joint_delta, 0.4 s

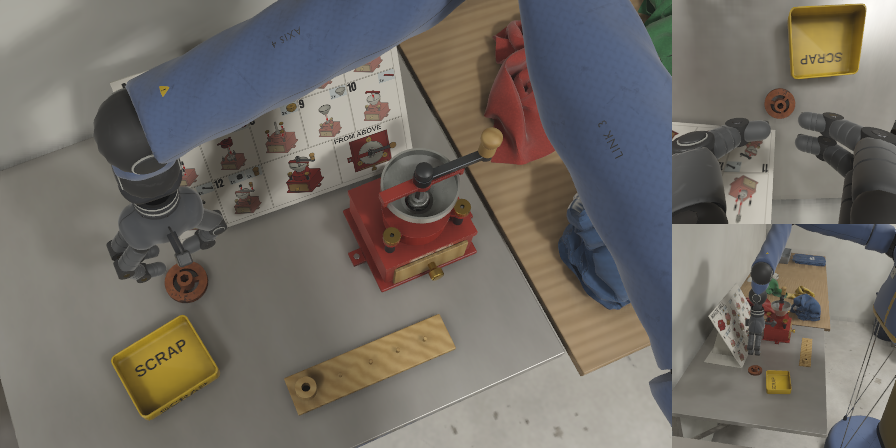R joints 101 13 -118 98 -59 8 89, 739 70 121, 0 9 -100, 9 99 9, 30, tips 0 -27 158, 15 26 160, -15 25 160. Torso joints 767. Base. Camera 249 66 1213, 35 -19 -92, -50 -86 -1

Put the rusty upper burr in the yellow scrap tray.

R464494484482521470487499t500500500i500500500m500500500 B500500500
